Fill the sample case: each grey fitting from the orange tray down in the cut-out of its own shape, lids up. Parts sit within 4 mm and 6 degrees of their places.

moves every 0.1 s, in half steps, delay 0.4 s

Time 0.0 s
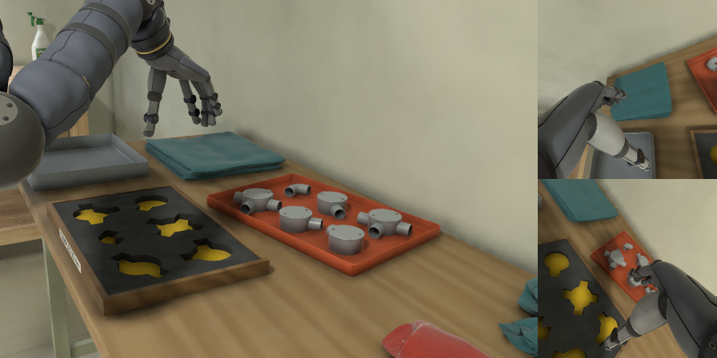C518 R464552469500600500556500583096t515488623i521606624m504606625r487607622l472604602e435536377 L436525546500600500444500417096t515512623i521394624m504394625r487393622l472396602e351491562

hold
B505500505
B518500517
B534501532
L503506514 B543502541
R506504517 B542502540
B531501528
B514500512
R492494477 L495488476
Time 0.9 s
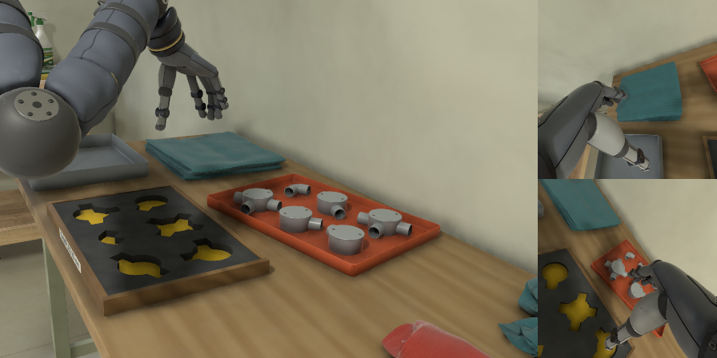C518 R468552488500600501550500587096t515488623i521606624m504606625r487607622l472604602e447537395 L434525563500600501450501413096t515512623i521394624m504394625r487393622l472396602e348491573

hold
hold
L497500501
hold
hold
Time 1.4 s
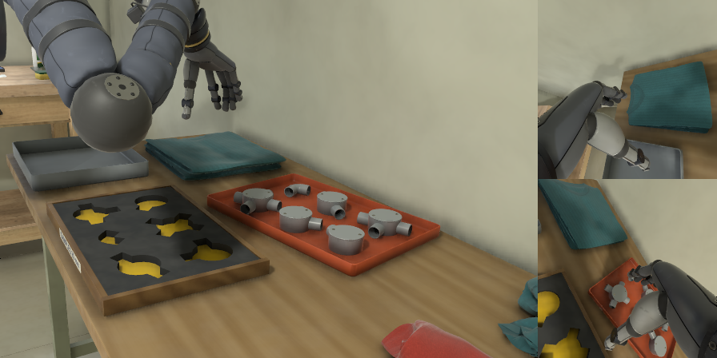C518 R471552504499600499545501589096t515488623i521606624m504606625r487607622l472604602e453537407 L434526577500600499455499411096t515512623i521394624m504394625r487393622l472396602e346491580

hold
hold
hold
L498500499
Rr500499500
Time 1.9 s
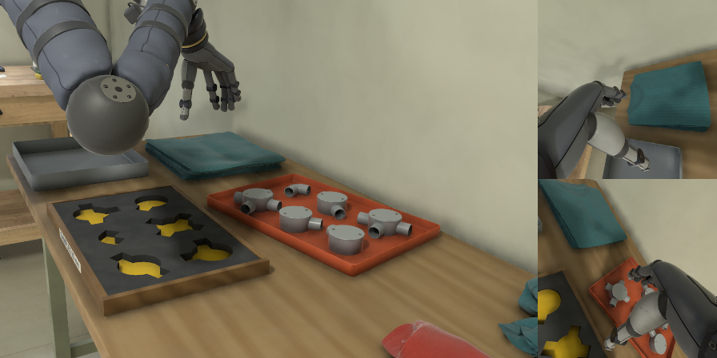C518 R471552504500600499545501589096t515488623i521606624m504606625r487607622l472604602e454536407 L434526577500600499455499411096t515512623i521394624m504394625r487393622l472396602e346491579

Ri501500500m501500500r500480501l501492504
Ri502500500m502500500r501448487l503463506
Rr502437457l507439486
Ri502500500r502457447l507445457
Rr502485460l504473453
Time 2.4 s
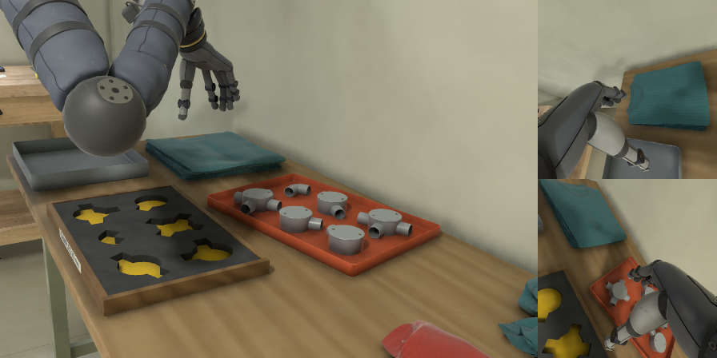C518 R470552502500600500545500589096t515488623i521606624m504606625r487606622l472604602e454536407 L433526575500600500455500411096t515512623i521394624m504394625r487393622l472396602e346492580

Rr501498486l501496471
Rr500500498l500500493
R502500501t500504501i500493501m500496500r500500497l500500497
R510502497500502500500t500512501i500492501m500488500l500500498
R523506496501506498500t500511501i500493501m500488500
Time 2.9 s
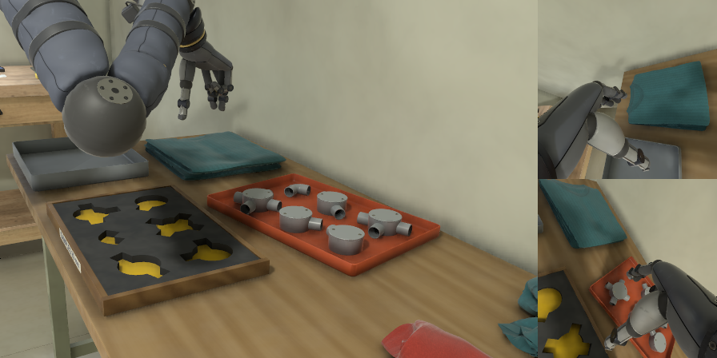C518 R470552502500600500545500589096t515488623i524605624m506606625r490540570l479538565e454536407 L433525575500600500455500411096t515512623i521394624m504394625r487393622l472396602e346492580

R548512498501512498500t500506500i500495500m500495500
R570518498500518500500t500503500i500495500m500496500
R588524495500522500500t500509501m500496500r500500499l500500499
R599526495500526500500t500502500m500498500l501500500
R602528494500526500500
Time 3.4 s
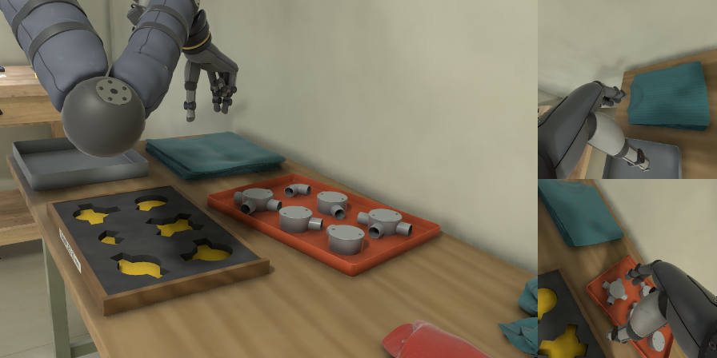C518 R476553502500600500549500587082t515499624i524597626m506595625r490540567l479539560e453537407 L433525575500600500455500411096t515512623i521394624m504394625r487393622l472396602e346492580

R602530494501526498500
R602530494501526498500
R601530496501526498500
R599532495501526498500
R600534493501528498500
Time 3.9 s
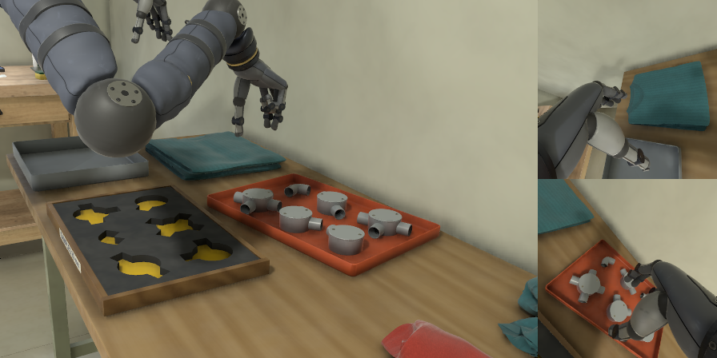C518 R499560500499600500566500576076t515502624i524593625m506593625r490540566l479539560e456537410 L433525575500600500455500411096t515512623i521394624m504394625r487393622l472396602e346492580

R599536495500528500500
R599538495500526500500
R597542496499526497500
R595546495499526497500
R592552496501526498500
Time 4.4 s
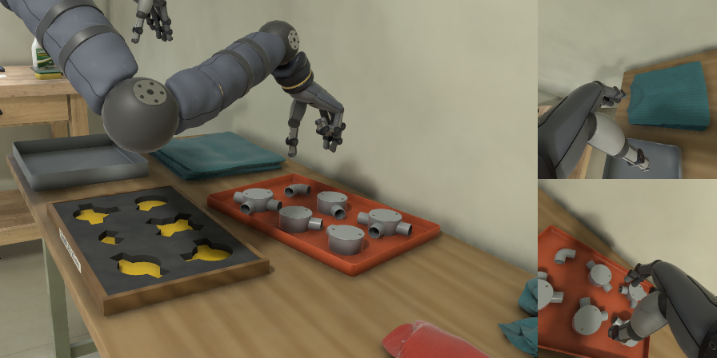C518 R528570499499600500583500555077t515501624i524593625m506593625r490540566l479539560e463538420 L433525575500600500455500411096t515512623i521394624m504394625r487393622l472396602e346492580

R586556496501526498500
R570562498501524498500
R552562499501522498500
R528550500501516498500
R510532502499510497500
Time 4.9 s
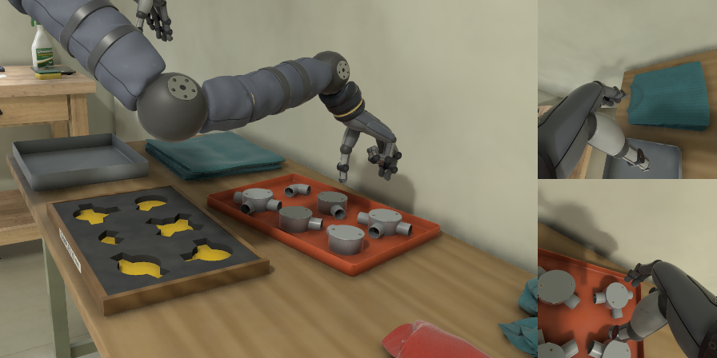C518 R553583497499600500594501534077t515501624i524593625m506593625r490540566l479539560e470538436 L433525575500600500455500411096t515512623i521394624m504394625r487393622l472396602e346492580

R502514501
hold
hold
hold
hold
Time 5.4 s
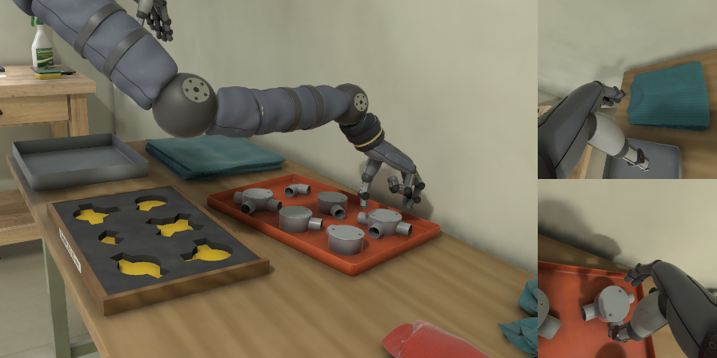C518 R561594497500600500598500522077t515501624i524593625m506593625r490540566l479539560e471540445 L433526575500600500455500411096t515512623i521394624m504394625r487393622l472396602e346492580

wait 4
R500510504
R500520506
R500526506
R501526503
R499522502
R500514500
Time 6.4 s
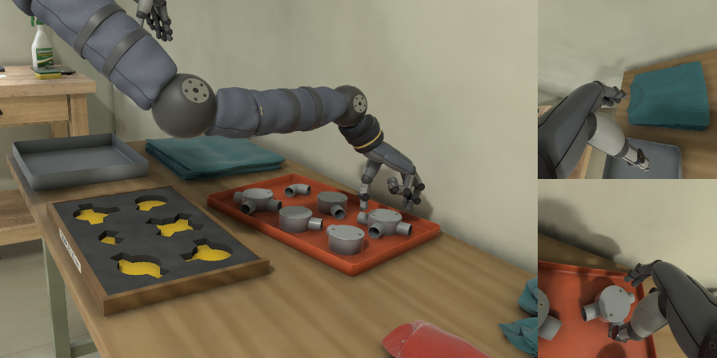C518 R561595497500600500598500522077t515501624i524593625m506593625r490540566l479539560e471540446 L433525575500600500455500411096t515512623i521394624m504394625r487393622l472396602e346492580

hold
R500500500
hold
hold
R500488500
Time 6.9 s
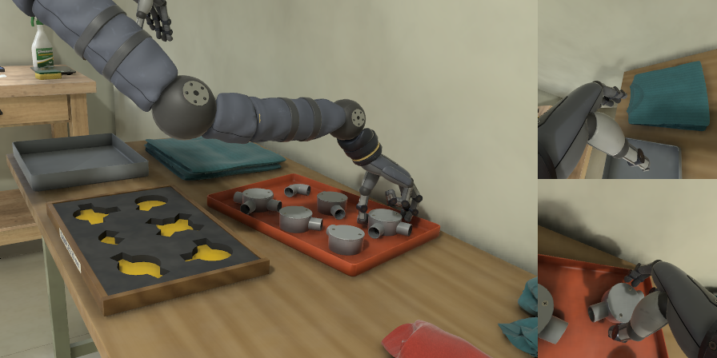C518 R561601498500600500598500522077t515501624i524593625m506593625r490540566l479539560e471541449 L433525575500600500455500411096t515512623i521394624m504394625r487393622l472396602e346492580

R498472499
R496452494500506500500
R489442489500514500500
R474448474502526501500
R457466457502534501500
R449484445499536502500
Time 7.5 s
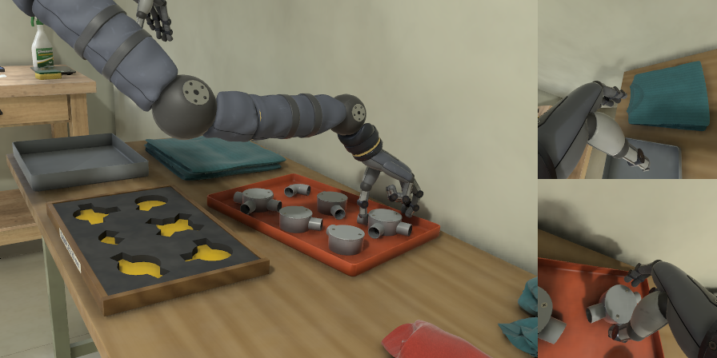C518 R561597498500600500598500522077t515501624i524593625m506593625r490540566l479539560e471541448 L433526575500600500455500411096t515512623i521394624m504394625r487393622l472396602e346492580

R446494441499538502500e467518452
R445506443500538500500
R446514446500538500500
R453522451499534502500
R461528458499530502500
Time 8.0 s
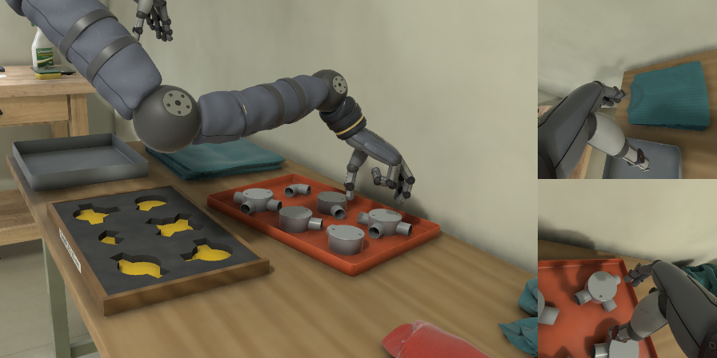C518 R552587488500600500600500495077t515501624i524593625m506593625r490540566l479539560e466543437 L433525575500600500455500411096t515512623i521394624m504394625r487393622l472396602e346492580

R474528474499522502500
R487522488499514502500
R497510497
R498504499
hold
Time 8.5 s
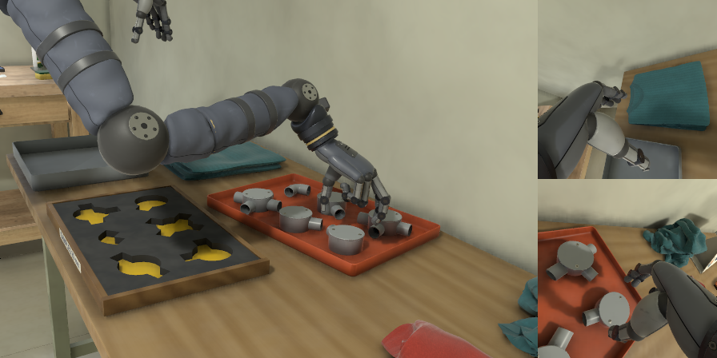C518 R540592475501600501594500465077t515501624i524593625m506593625r490540566l479539560e456549430 L433525575500600500455500411096t515512623i521394624m504394625r487393622l472396602e346492580

hold
R501510503
R502520505
R500528506
R499528504
R500522500
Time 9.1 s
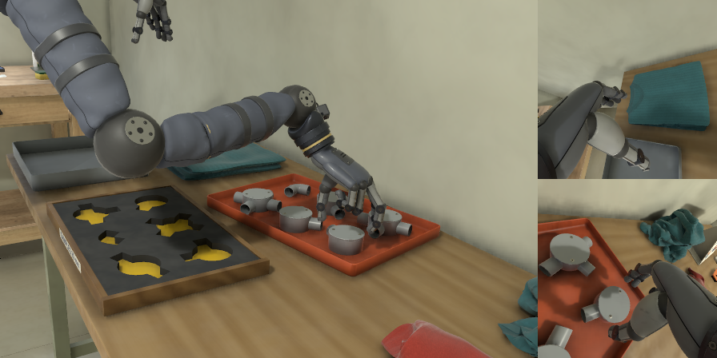C518 R539594474500600501592500461077t515501624i524593625m506593625r490540566l479539560e455551430 L433525575500600500455500411096t515512623i521394624m504394625r487393622l472396602e346492580

R500512500
R500506500
hold
R500500500500498500500
hold
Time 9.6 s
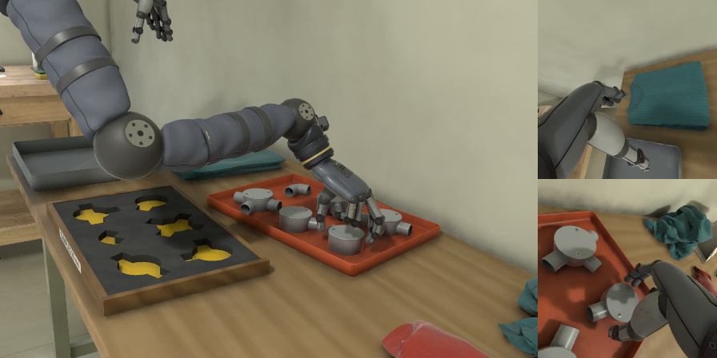C518 R539600475500600500592500461077t515501624i524593625m506593625r490540566l479539560e454552432 L433526575500600500455500411096t515512623i521394624m504394625r487393622l472396602e346492580

hold
Rt500505500i500496500m501496500
Rt500512500i500488500m501488500
R500500500t500512500m500488500
Rt500511500i500489500m500488500
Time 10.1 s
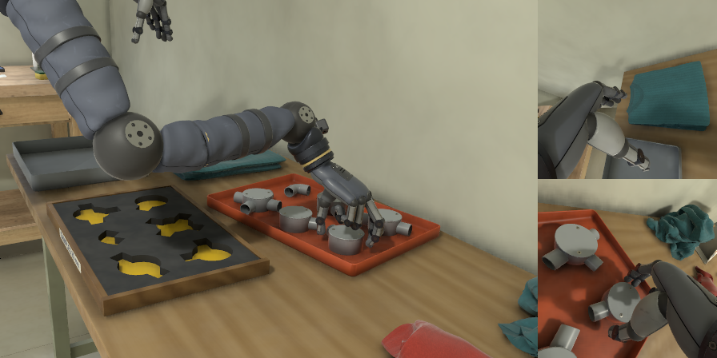C518 R539601475500600501592500462077t515501624i524593625m506593625r490540566l479539560e454552432 L433525575500600500455500411096t515512623i521394624m504394625r487393622l472396602e346492580

Rt500504500i499500500m500500499
R500498500t501513499i499497500m500498499r500500498l500500498
R500486500t501521498i499493500m500495499r500500497l500500497
R497472501498498499500m500492499
R483454506498482499500t501520497i499487499m500488498r500500497l501500497e500486468
R462444513500464500500r500500497e492480445
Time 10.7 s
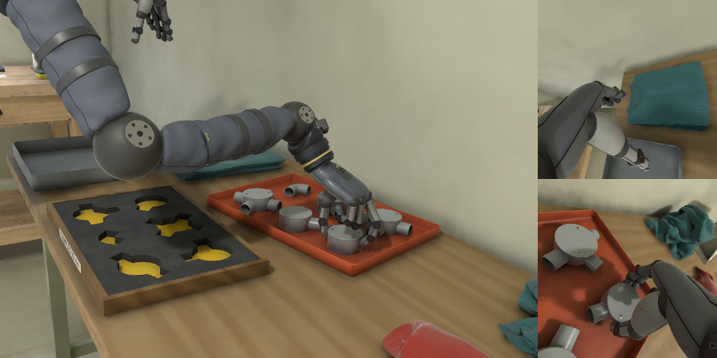C518 R539601475500600500592500462059t515509624i524583626m506583626r490540566l479539560e454552432 L433525575500600500455500411096t515512623i521394624m504394625r487393622l472396602e346492580

R437452522500446500500l501501498e479480429
R416468531500434500500r500500497l500500498e470480425
R406480535500428500500e468474424
R405486537502426501500t501521497i499489499m500490498r500501497l500500498
R405492537501428503500
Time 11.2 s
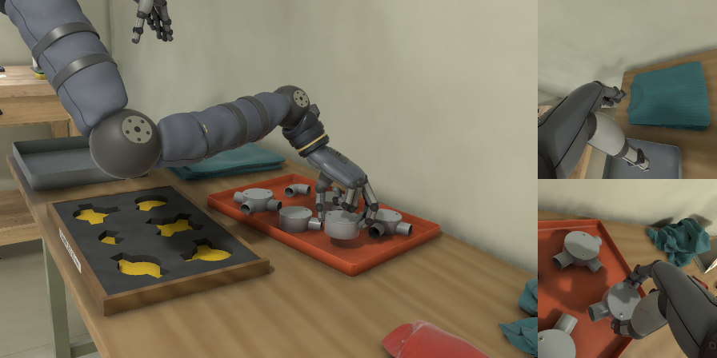C518 R535592477500600500597500474058t515511624i524584626m506584625r490540562l479539555e453550426 L433526575500600500455500411096t515512623i521394624m504394625r487393622l472396602e346491580

R405494537499428502500
R403496536500428500500r499501499l500501499
R403498536502428501500
R403498536501426503500e528440468
R406500535499426502500r500501499l500501499e543436479
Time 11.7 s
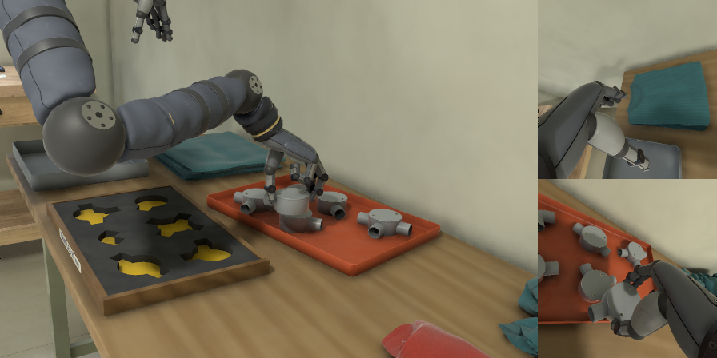C518 R512587486501600500593500537057t515511624i524584626m506583625r491540558l479539553e446542408 L433525575500600500455500411096t515512623i521394624m504394625r487393622l472396602e346492580

R405502537500428500500e552438493
R405502537502428501500e560438507
R405504537501428503500r500501499e570440524
R405504537501428503500
R406506540500428500500
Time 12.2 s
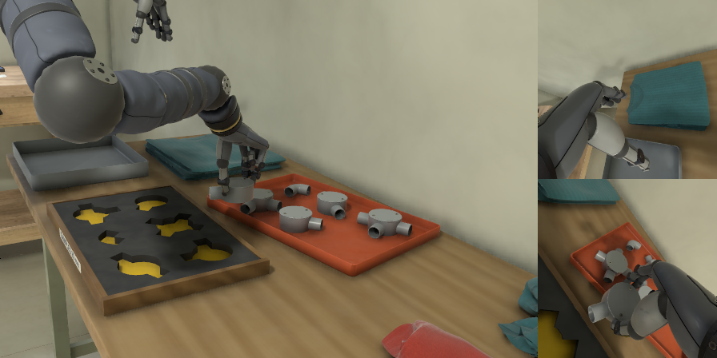C518 R483586496501600499544500590057t515511624i524584626m506583625r490542557l478541551e454525398 L433526575500600500455500411096t515512623i521394624m504394625r487393622l472396602e346492580

R409508539500428500500e570470572
R416508533500432500500e543506565
R426510528500440500500e516540552
R446510521501456503500
R468510515501472503500
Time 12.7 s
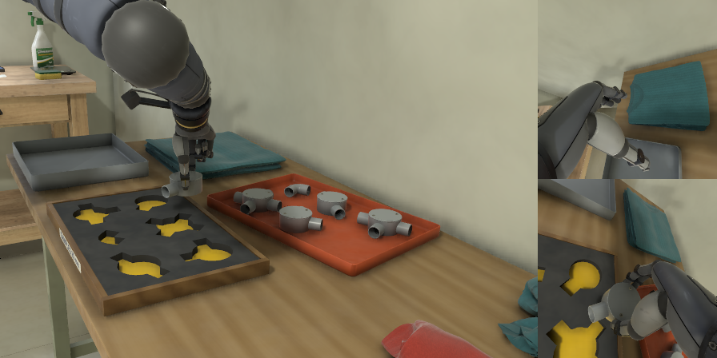C518 R460587505501600500485500599057t515511624i524584626m506583625r490542556l478541551e469514406 L433525575500600500455500411096t515512623i521394624m504394625r487393622l472396602e346492580

R484506507
R495502502
R500500500500500500500
hold
R502502501
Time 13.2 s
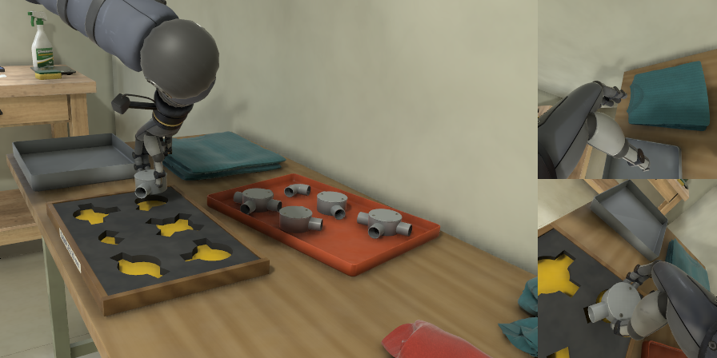C518 R443590512500600500441500581057t515511624i524584626m506583625r490542556l478541551e474522419 L433525575500600500455500411096t515512623i521394624m504394625r487393622l472396602e346491580

R505510504
R506518507500502500500
R505524504
R502528501
R500526500
R498520499
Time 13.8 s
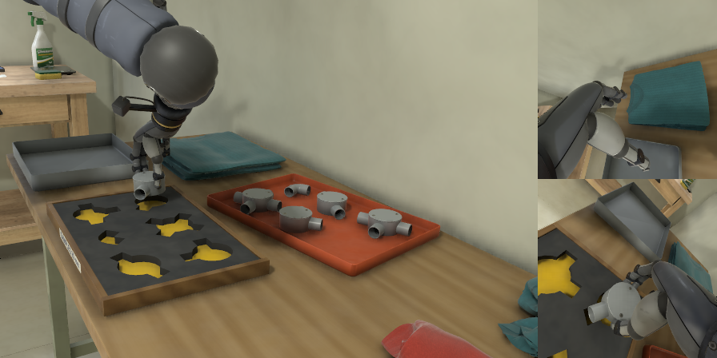C518 R443591512500600500441500580057t515511624i524584626m506583625r490542556l478541551e474523419 L433525575500600500455500411096t515512623i521394624m504394625r487393622l472396602e346491580

R500516500
R500512500
R500506500
hold
hold
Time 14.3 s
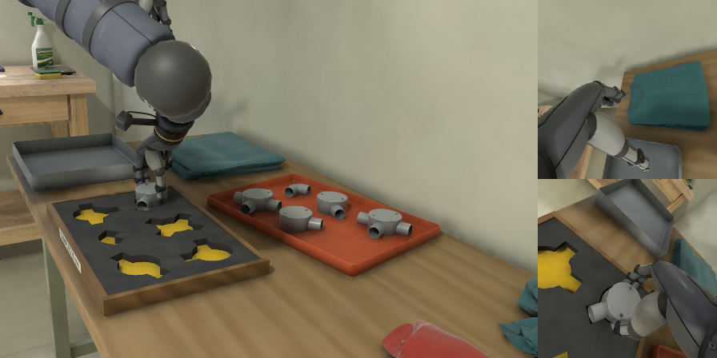C518 R443597513500600500441500581057t515511624i524584626m506583625r490542556l478541551e472527420 L433525575500600500455500411096t515512623i521394624m504394625r487393622l472396602e346492580

R500502500t501511500i499494500m500495500
Rt500501500i500500501m500499500
Rt500499500i500502500m500501500
R500502500t500498500i500503500m500503500
Rt500497500i500504500m500504500
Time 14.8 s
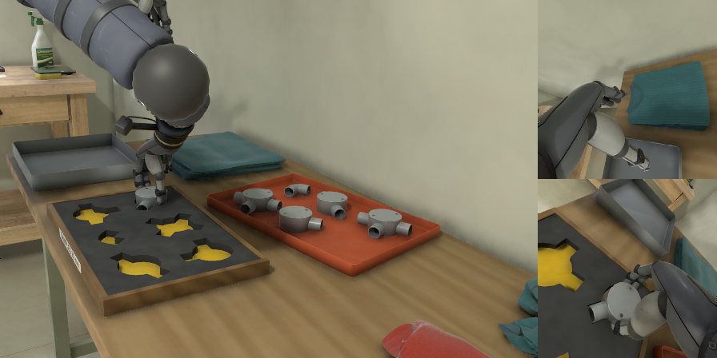C518 R443599513500600500441500581057t515511624i524584626m506583625r490542556l478541551e471528420 L433525575500600500455500411096t515512623i521394624m504394625r487393622l472396602e346491580

R498498499t500492500i500507500m500508500r500499502l500499501
R498488499t500492500r500497503l501497503
R502476501r500498506l500498505
R519462507500502500500t500498500r500499504
R536452517500506500500r500500503l500500503
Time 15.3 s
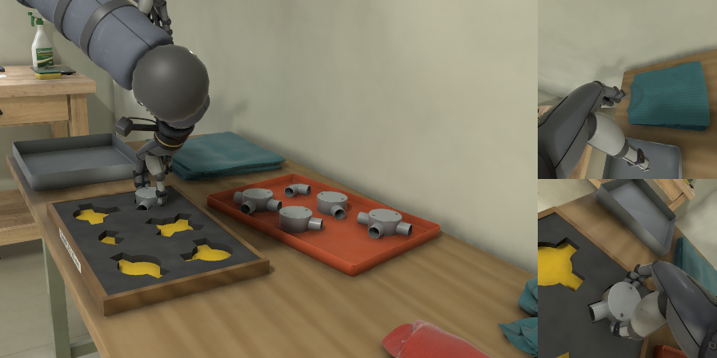C518 R443599513500600500441500581068t515506624i524589626m506588625r490542556l478541551e471528420 L433526575500600500455500411096t515512623i521394624m504394625r487393622l472396602e346492580

R562458527500508500500r500500502
R585474536500510500500r500500502l501500502
R598486542500510500500r500500502
R598492542500512500500r500500502l501500502
R598494542500512500500r500500502
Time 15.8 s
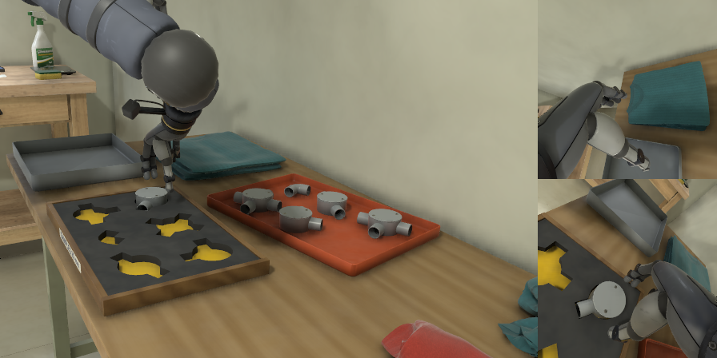C518 R451590516500600500444500583077t515501624i524593626m506593625r490540562l478539556e475522421 L433525575500600500455500411096t515512623i521394624m504394625r487393622l472396602e346491580

R598496542500510500500r500500502l500500502
R598500542500510500500
R596504541501512498500
R596506541501512498500
R598506542501510498500
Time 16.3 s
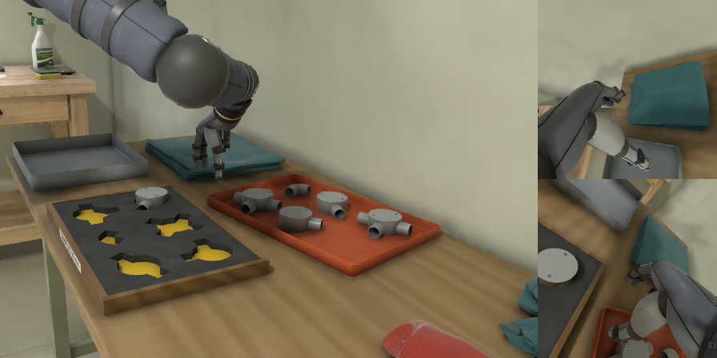C518 R477587527500600500453500588077t515501624i524593626m506593625r490540565l479539559e477526431 L433525575500600500455500411096t515512623i521394624m504394625r487393622l472396602e346491580

R598508542500510500500
R596512539499512497500
R587516535499512497500
R574518530501508498500
R550520520501506498500
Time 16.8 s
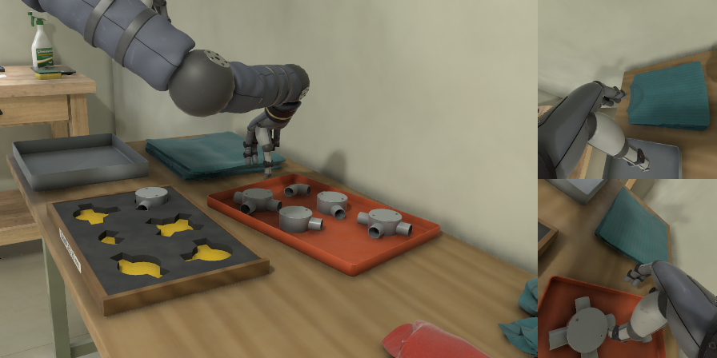C518 R501589537500600501461499592077t515501624i524593626m506593625r490540566l479539560e477531444 L433525575500600500455500411096t515512623i521394624m504394625r487393622l472396602e346491580

R528518511
R512510503
hold
hold
R500500500500502500500
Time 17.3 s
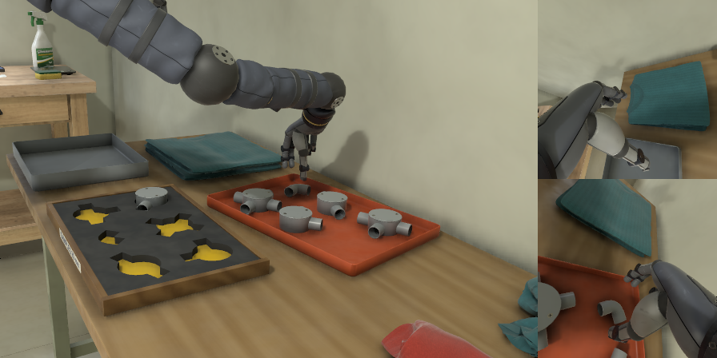C518 R519593545500600500468500595077t515501624i524593626m506593625r490540566l479539560e478531466 L433526575500600500455500411096t515512623i521394624m504394625r487393622l472396602e346491580

hold
hold
hold
Rt500499500i498502500m499494499
Rt500495500i496507500m498474491
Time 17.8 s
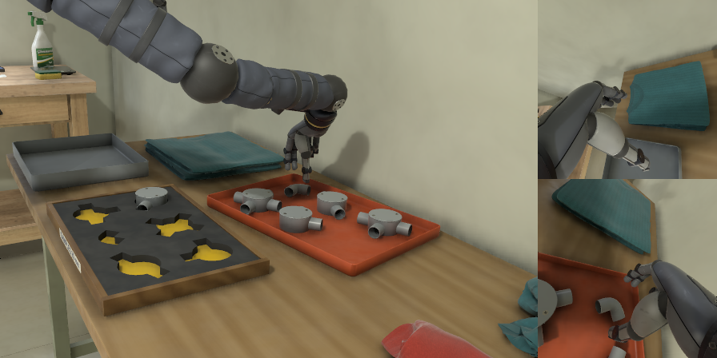C518 R520594545500600500469500595077t515501624i524593626m506593625r490540566l479539560e477531468 L433525575500600500455500411096t515512623i521394624m504394625r487393622l472396602e346491580

Rt500490500i493510499m499459473
Rt500489499i493510498m500460460
Rm500476460
Ri498503499m500491477
Ri499501500m501498493
Rm501500496
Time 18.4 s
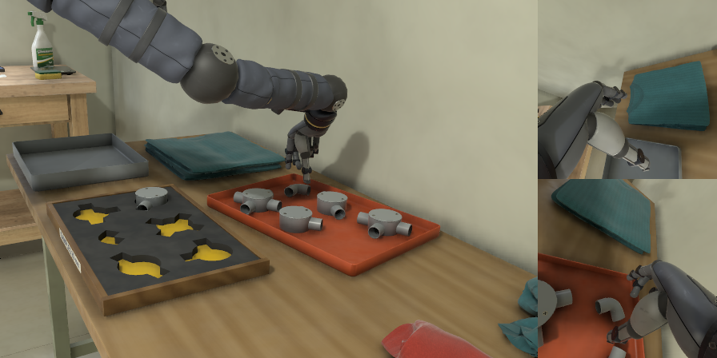C518 R520594545500600500469500595072t515493624i519601625m506559608r490540566l479539560e477531468 L433525575500600500455500411096t515512623i521394624m504394625r487393622l472396602e346492580

Rt500508501i499496501
Rt500515501i499489501
R500502500t500515499i499488501
R500518500t500512494i500491499
R499534502500502500500t500511487i500491491
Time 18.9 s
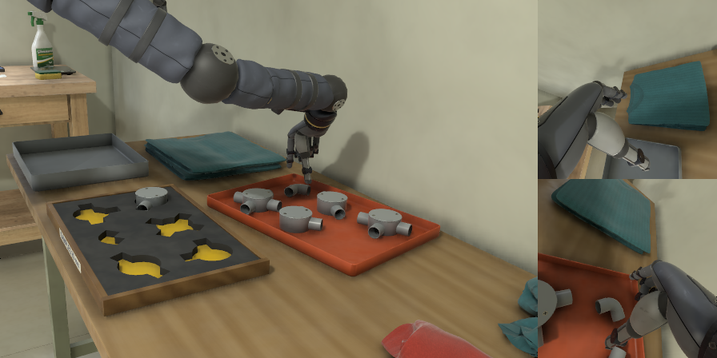C518 R520594545500600500469500595068t515490624i515603625m506544575r490540566l479539560e477531468 L433525575500600500455500411096t515512623i521394624m504394625r487393622l472396602e346492580

R499546502t501511484i500490485
R502548501t501510488i501489484
R500538500t501505494i502490490
R500524500t500503498i501497496
R498512499t500503499i500498499
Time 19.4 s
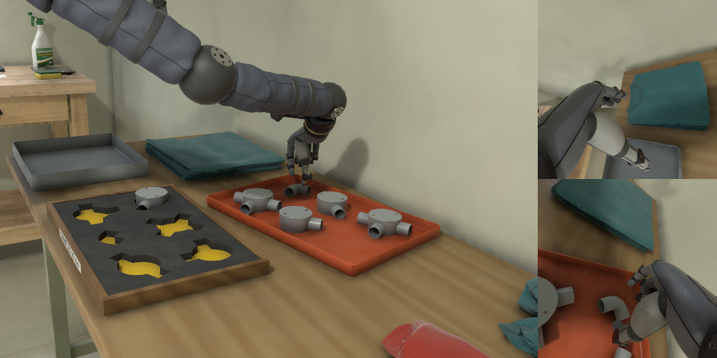C518 R520599545500600500469500595039t515511616i515585621m506544574r490540566l479539560e477532470 L433525575500600500455500411096t515512623i521394624m504394625r487393622l472396602e346492580

Rt500502499i500498499
Rt501505499i501494498m500500498r500500498l500501498
Rt501500500i500498499m500499500r499500500l500500499
R500500500t500501500i500498500r500500501
Rt500502500i500496501m500500501r500500501l501500501
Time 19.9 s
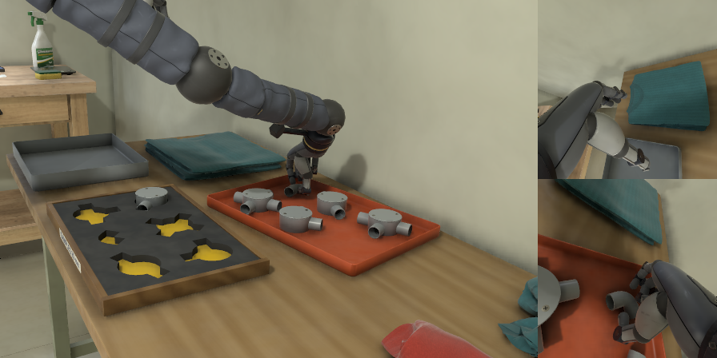C518 R520606546500600500469500595026t516519607i516575608m506544574r490540566l479539560e474533476 L433525575500600500455500411096t515512623i521394624m504394625r487393622l472396602e346491580

R500502500
Rt501504500i501496500
Rt501504500i501495500
hold
Rt500503500i500495500
Rt500503500i500495500
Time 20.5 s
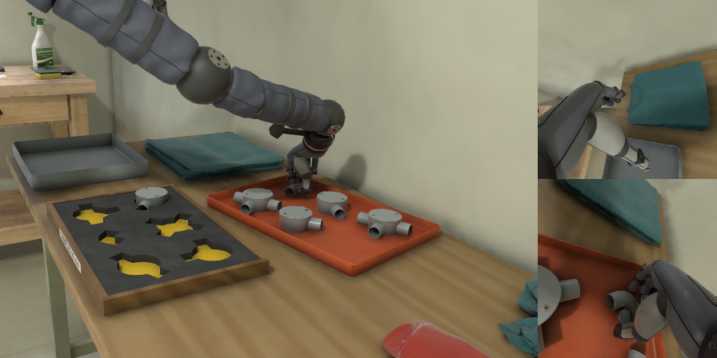C518 R520607545500600500469500595018t517523606i517568608m506543574r490540566l479539559e474533476 L433525575500600500455500411096t515512623i521394624m504394625r487393622l472396602e346492580

Rt500499500i500499500
R500500500t500504498i501495497m500500498r500500498l500500498
R500498500t501508496i502492495m500500497r500500497
R500488500t501510496i502490495m500500497l500500497
R498474499t500511495i502488494m500500497r500500497
R489456489500492500500m500500497r500500497l501501498
